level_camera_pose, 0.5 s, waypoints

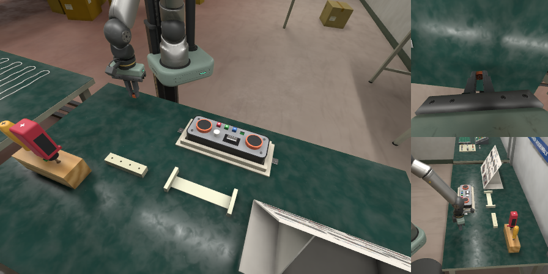R -253 469 617, 0 100 0, -99 0 13, 14. Base. Camera 550, 5 76 65, 100 -6 0
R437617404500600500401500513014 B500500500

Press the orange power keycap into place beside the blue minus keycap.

R481615387500600500403499523000
